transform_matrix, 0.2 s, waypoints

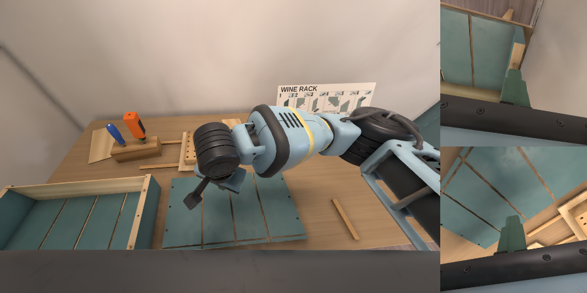R 370 -7 166, 15 -7 -99, 42 91 0, 0. L 182 665 157, 18 2 -98, -9 100 0, 0. Base. Head 0 50. Camera 184 0 564, 64 0 -77, 0 -100 0
right matrix: -0.897 0.415 0.153 0.370 0.410 0.910 -0.067 -0.007 -0.167 0.003 -0.986 0.166; gripper: 0.000
left matrix: -0.981 -0.089 0.175 0.182 -0.087 0.996 0.018 0.665 -0.176 0.003 -0.984 0.157; gripper: 0.000
base: 0.000 0.000 0.000
head: 0.001 0.873

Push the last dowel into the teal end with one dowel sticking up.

right matrix: -0.896 0.417 0.153 0.370 0.412 0.909 -0.067 -0.007 -0.167 0.002 -0.986 0.166
left matrix: -0.981 -0.088 0.175 0.182 -0.087 0.996 0.019 0.665 -0.176 0.003 -0.984 0.148
